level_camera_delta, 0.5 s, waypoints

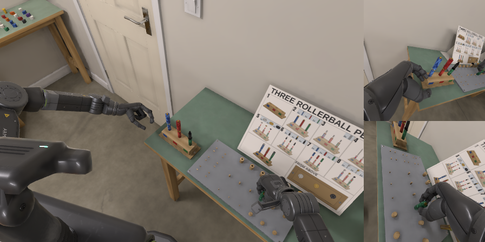R 246 823 296, 0 100 0, -11 0 99, 10, tips 15 33 124, 24 58 125, 6 58 125, -10 40 61, -21 40 55. L -186 786 596, 62 57 -54, -66 1 -75, 29, tips 15 -25 125, 24 -69 126, 6 -69 126, -10 -40 66, -21 -39 59. Base. Camera 868, -4 79 61, 100 5 0

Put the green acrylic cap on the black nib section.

R500478500500500500490t501511497i499495498m500496498r500501496l500501497 L500500500500500500501t500500500i500500500m500500500r500500500l500500500 B500500500
